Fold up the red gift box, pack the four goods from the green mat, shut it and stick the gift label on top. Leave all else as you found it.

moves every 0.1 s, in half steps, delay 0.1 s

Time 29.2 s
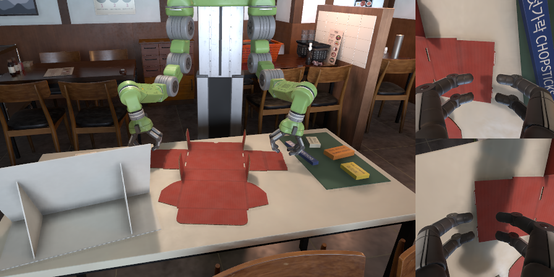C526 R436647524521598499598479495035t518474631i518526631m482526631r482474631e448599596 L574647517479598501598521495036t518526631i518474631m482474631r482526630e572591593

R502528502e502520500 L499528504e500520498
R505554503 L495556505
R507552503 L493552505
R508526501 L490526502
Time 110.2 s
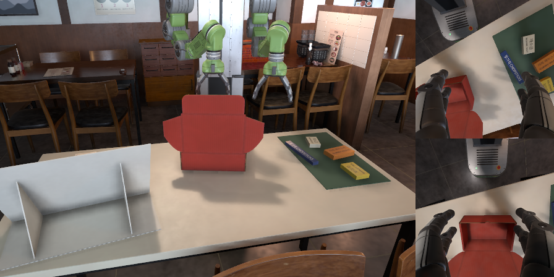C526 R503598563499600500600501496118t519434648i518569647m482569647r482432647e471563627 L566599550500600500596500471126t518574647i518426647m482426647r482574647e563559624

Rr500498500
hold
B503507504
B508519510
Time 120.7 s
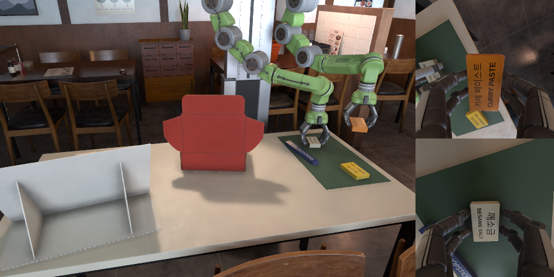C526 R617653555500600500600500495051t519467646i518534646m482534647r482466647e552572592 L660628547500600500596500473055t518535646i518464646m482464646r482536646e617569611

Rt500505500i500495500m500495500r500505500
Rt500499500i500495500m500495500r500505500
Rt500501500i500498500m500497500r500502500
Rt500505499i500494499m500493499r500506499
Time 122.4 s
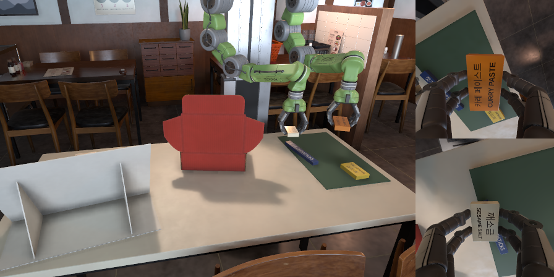C526 R587636548501600500600499499044t519470647i518531647m482530646r482470647e528577599 L639626545501600500596500473055t518535646i518464646m482464646r482536646e611570617

R382478475498496502500 L422490495498500502500
R382480475500496502500 L422490495
R383480477 L420490497
R382478475500496502500 L420490497
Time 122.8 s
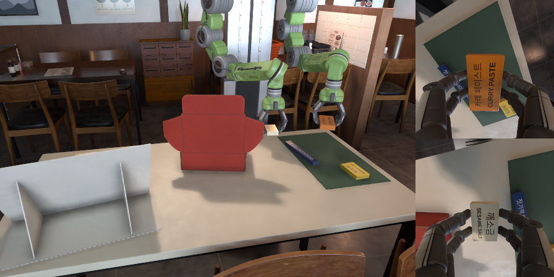C526 R563632543501600500600499502044t519470647i518531647m482530646r482470647e517577605 L623624544500600500596500473055t518535646i518464646m482464646r482536646e608570619

R384478475 L422490495
R384478475498496502500e489494504 L422490495e493494493
R382478475498496502500 L424490495e492492491
R391480478500496502500 L428492496
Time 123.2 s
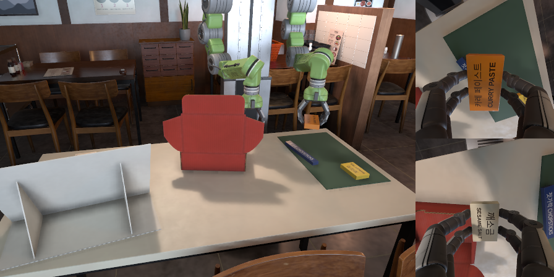C526 R539627537501600500600499504044t519470647i518531647m482530646r482470647e511576609 L606622543500600500596500473055t518535646i518464646m482464646r482536646e606570619

R431488487 L453494498
R473494496
hold
hold
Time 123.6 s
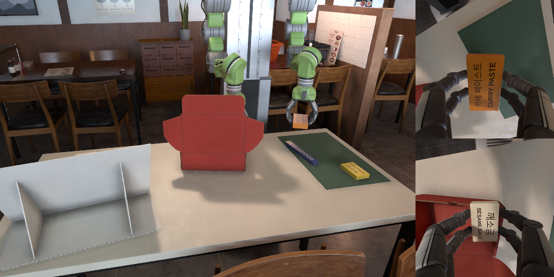C526 R524625534501600500600499506044t519470647i518531647m482530646r482470647e510574609 L596621542500600500596500473055t518535646i518464646m482464646r482536646e605570618

hold
hold
L500498502
hold
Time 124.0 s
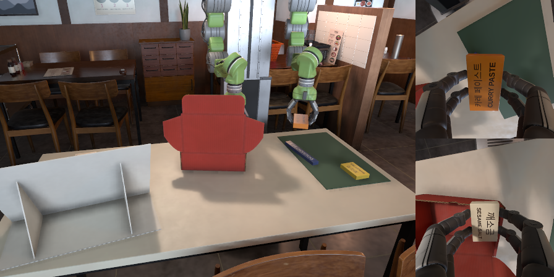C526 R524625534501600500600499506044t519470647i518531647m482530646r482470647e510574609 L596621542500600500596500473055t518535646i518464646m482464646r482536646e605570618

hold
hold
L503498504 B502499495
B507496481
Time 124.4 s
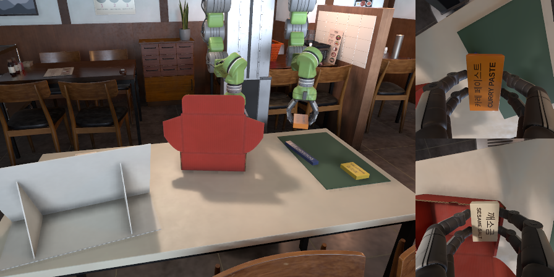C526 R524625534501600500600499506044t519470647i518531647m482530646r482470647e510574609 L596621542500600500596500473055t518535646i518464646m482464646r482536646e605570618

B513491464
Re499492504 L495500497 B517488453
B517489454
B512492466
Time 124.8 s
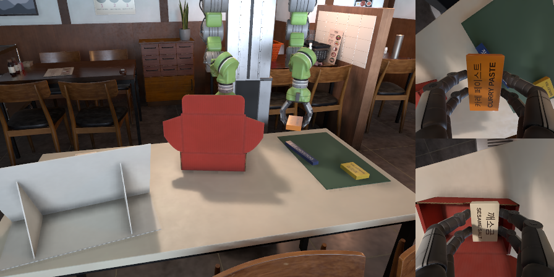C526 R512624533500600500600500497044t519470647i518531647m482530646r482470647e504574608 L585621535499600500593501464055t518535646i518464646m482464646r482536646e600570609

B505496485
hold
hold
R507494507498500502500
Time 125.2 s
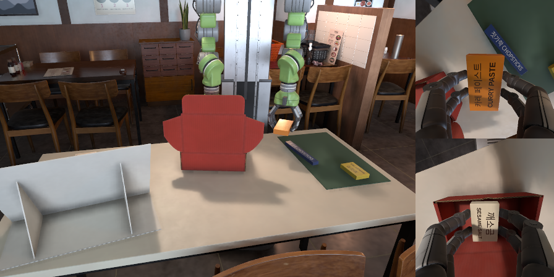C526 R502625531501600500600499491044t519470647i518531647m482530646r482470647e500574609 L575622528500600500591500459055t518535646i518464646m482464646r482536646e596570603

R500500498
hold
hold
hold
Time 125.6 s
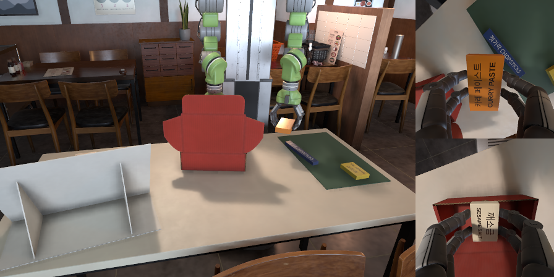C526 R504625532500600500600500491044t519470647i518531647m482530646r482470647e501574608 L577622530499600500591500459055t518535646i518464646m482464646r482536646e596570603

hold
hold
R500498500 L494498503500496500500
R484502478500498500500 L455510487500480500500
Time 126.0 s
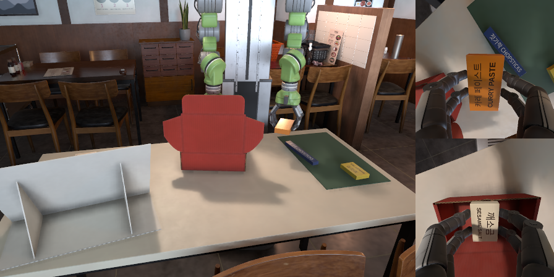C526 R503625532500600500600500491044t519470647i518531647m482530646r482470647e501574608 L576622529500600500591500459055t518535646i518464646m482464646r482536646e596570603

R466508455500496500500 L414520472500462500500
R458510446500496500500 L399522466500456500500
R461510452500496500500 L408520471498458500500
R474504468 L436512484498470500500
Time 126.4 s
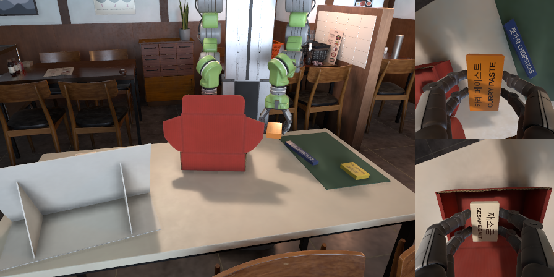C526 R498626525500600500600500493044t519470647i518531647m482530646r482470647e500574601 L562625525500600500598500480055t518535646i518464646m482464646r482536646e592572595

R488500488 L465504496498484502500
L488498502498494502500
R503496504
R502498502
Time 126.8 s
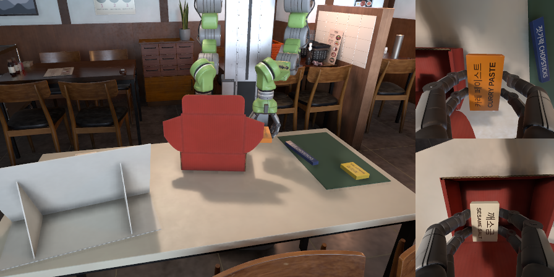C526 R494627520500600500600500494044t519470647i518531647m482530646r482470647e499573597 L553627522500600500600500494055t518535646i518464646m482464646r482536646e588573591

hold
hold
hold
L498498502
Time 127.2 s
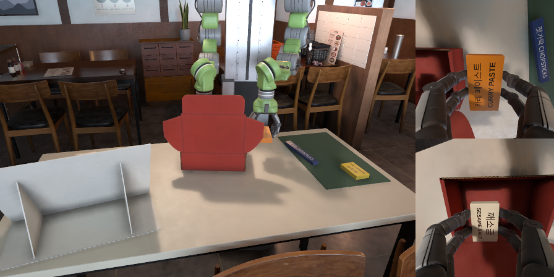C526 R494627520500600500600500494044t519470647i518531647m482530646r482470647e499573596 L553627522500600500600500494055t518535646i518464646m482464646r482536646e588573591

L498498502
hold
hold
hold
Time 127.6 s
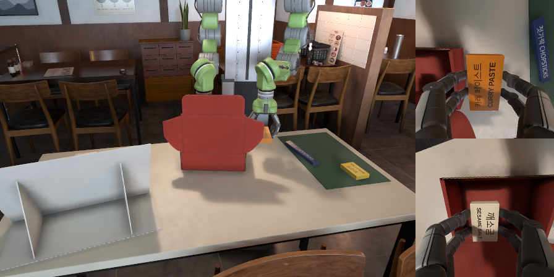C526 R494627520500600500600500494044t519470647i518531647m482530646r482470647e499573597 L553628522500600500600500494055t518535646i518464646m482464646r482536646e588573591

R501540496500498500500
R501582492
R501604492
R501598494
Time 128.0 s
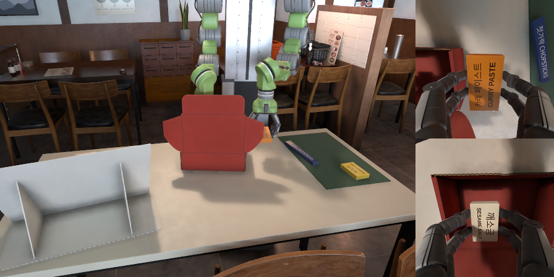C526 R494636519500600500600500495044t519470647i518531647m482530646r482470647e499576595 L553628522500600500600500494055t518535646i518464646m482464646r482536646e588573591

R502574498
R502546500t500503499m500496500r500505499
R500520502t500501500i500498500m500499500r500502500
Rt500499500i500501500m500501500r500499500 L502496502
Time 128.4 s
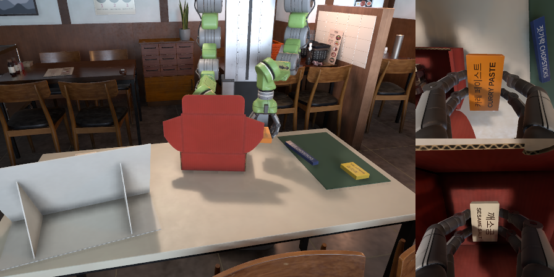C526 R494652517500600501600500495044t519470647i518531647m482530646r482470647e499580594 L553628522500600500600500494055t518535646i518464646m482464646r482536646e588573591

R501500504t500499500i500502500m500501500r500498500
Rt500498500i500502500m500502500r500498500
Rt500497500i500503500m500502500r500497500
Rt500494500i500505500m500506500r500494500
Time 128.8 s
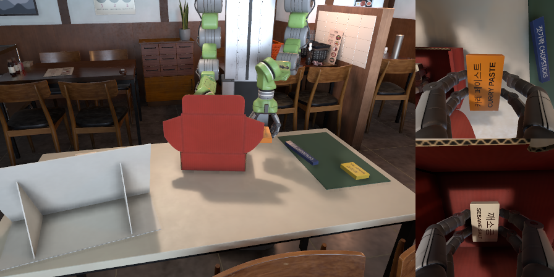C526 R494653517500600500600500495048t519469647i518533647m482532647r482468647e499580594 L553627522500600500600500494055t518535646i518464646m482464646r482536646e588573591

Rt500494500m500505500r500493500
Rt500496500
Rr500496500
Rr500499500
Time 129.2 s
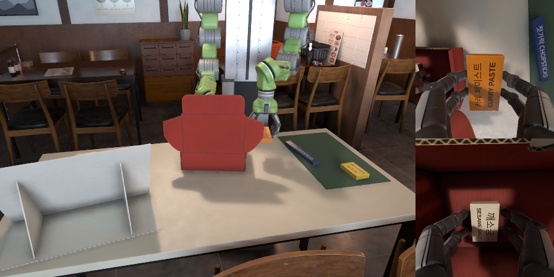C526 R494653517500600500600500495058t519463647i518537647m482537647r482462647e499580594 L553627522500600500600500494055t518535646i518464646m482464646r482536646e588573591

Rr500501500
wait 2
R500456502
R500414502
R502392500
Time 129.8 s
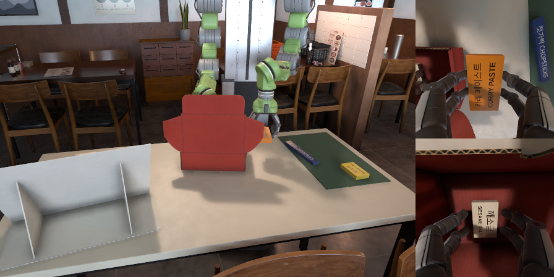C526 R494647517500600500600500495059t519462647i518537647m482537647r482462647e499579594 L553627522500600500600500494055t518535646i518464646m482464646r482536646e588573591

R495400505 L492498503
R453430512 L453498496
R409468524 L409498489500498500500
R383488528 L382498486
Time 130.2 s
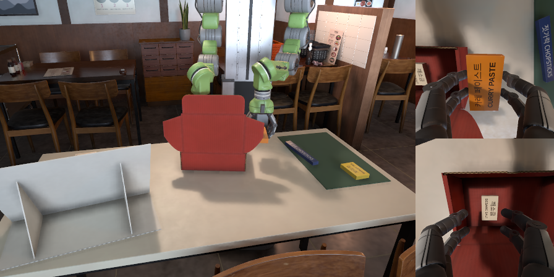C526 R488630519500600499600500495059t519462647i518537647m482537647r482462647e498575595 L546627521500600500600500495055t518535646i518464646m482464646r482536646e586573589

R381492528e474486502 L378500486
R383488528 L382500488
R395488528 L393506490
R431492522 L430538494
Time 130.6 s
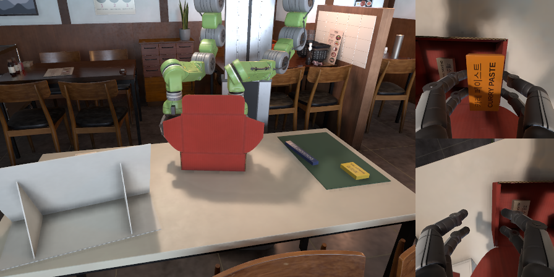C526 R463628525501600500600499495059t519462647i518537647m482537647r482462647e493573596 L521628518501600500600499495055t518535646i518464646m482464646r482536646e572568579

R467494512 L469572495
L494596499
L502596498
L504576499
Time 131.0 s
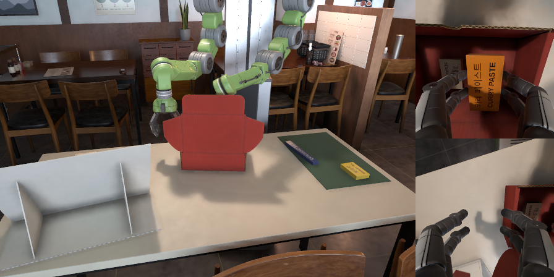C526 R456628527500600500600500495059t519462647i518537647m482537647r482462647e490572596 L514644517501600501600499495055t518535646i518464646m482464646r482536646e564567574

L504548499t500498500i500504500m500504500r500496500
L502520502t500499500i500501500m500501500r500499500
L503506504t500501500i500499500m500499500r500501500
Lt500501500i500499500m500499500r500501500
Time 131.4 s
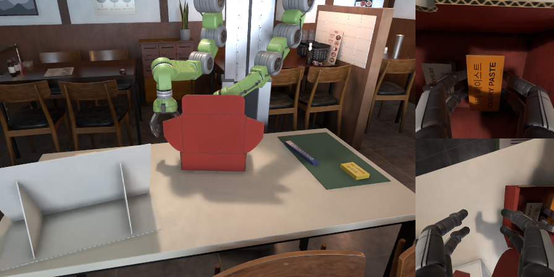C526 R456628526500600500600500495059t519462647i518537647m482537647r482462647e490572596 L514653516500600500600500495056t518536647i518464646m482464647r482536646e563568572

L505500503t500502500i500498500m500498500r500502500
Lt500502500i500497500m500497500r500503500
Lt500506500i500494500m500494500r500506500
Lt500506500i500494500
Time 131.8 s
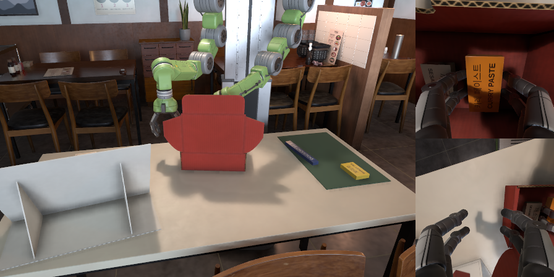C526 R456628527500600500600500495059t519462647i518537647m482537647r482462647e490572596 L514653516500600500600500495061t518538646i518461646m482461647r482539646e563568572

Li500496500m500496500r500504500
hold
hold
Lm500499500
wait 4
L503498504
hold
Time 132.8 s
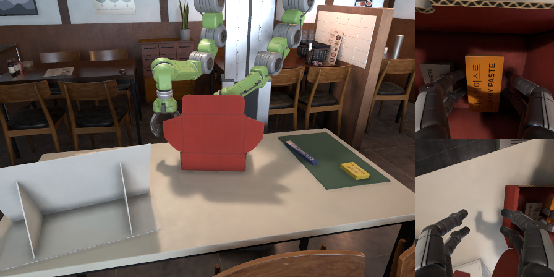C526 R456628526500600500600500495059t519462647i518537647m482537647r482462647e490572596 L514653516500600500600500495071t518544646i518457646m482457647r482543646e563568572

hold
hold
R504498501 L502454502
L502412502
L502392502
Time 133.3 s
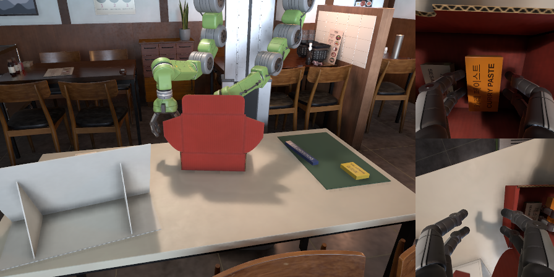C526 R456628526500600500600500495059t519462647i518537647m482537647r482462647e490572596 L514650517500600500600500495071t518544646i518457646m482457647r482543646e564569573

R509496505t500497500i500503500m500503500r500498500 L511400504t500502500i500497500m500497500r500503500
R546496508t500492500i500508500m500509500r500492500 L550432508502504498500t500508500i500492500m500492500r500508500
R589494513500498500500t500487500i500514500m500514500r500487500 L593466513502508498500t500513500i500486500m500487500r500514500
R612494517t500484500i500517500m500517500r500483500 L620486516502508500500t500514500i500485500m500486500r500515500
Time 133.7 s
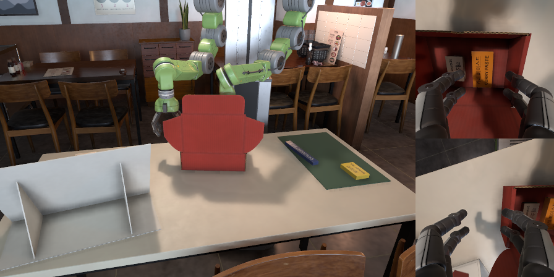C526 R460627527500600500600500495064t519459647i518540647m482540647r482460647e492572597 L518631517500600499600500494076t518546647i518454646m482454647r482546646e568568576

R617494519t500484500i500516500m500516500r500484500 L624486515500508500500t500510500
R615494519500500500500 L622488516500510498500i500495500r500505500
R612496517r500494499 L618488516502510498500
R610496516 L618490516502510498500m500499500
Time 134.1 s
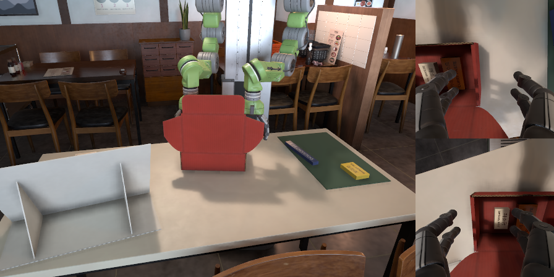C526 R484626530499600500600501496101t519441647i518558647m482558647r482442647e498574606 L543627519499600499599501488104t518560647i518440647m482441647r482560647e583573586

R610496516 L618490514502510498500
R612496517 L620488514502510498500
R614496517500498498500 L620488514502510498500
R612496515 L620488516500510498500
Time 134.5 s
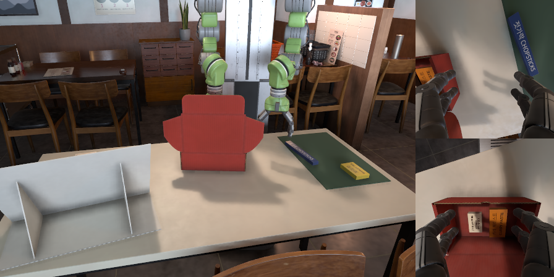C526 R507626534499600500600501496104t519439647i518560647m482560647r482440647e501575609 L567625522499600500598501480105t518561647i518440647m482440647r482560647e593574595

R610496516 L618488516500508498500
R604496515 L610490516502508498500
R592496515 L597490512502508498500
R562496510 L568494509
